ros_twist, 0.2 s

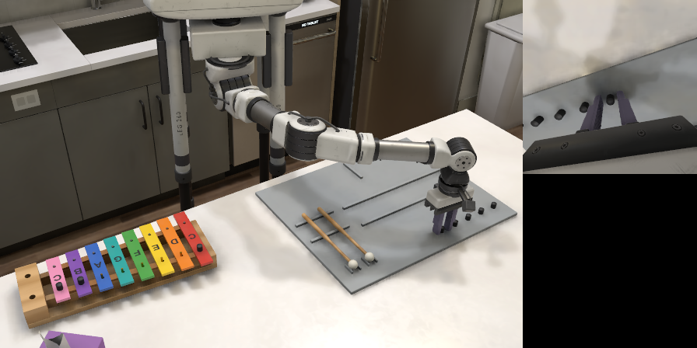R 657 496 25, 1 -1 -100, 30 -95 1, 26. Base. Camera 1745 -129 1041, -80 11 -59, 14 99 0

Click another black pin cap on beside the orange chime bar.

twist: {linear: {x: 0.000, y: 0.000, z: 0.000}, angular: {x: 0.00, y: 0.00, z: 0.00}}
gripper: {position: 0.000}
cmd_vel: {linear: {x: 0.000, y: 0.000}, angular: {z: 0.00}}
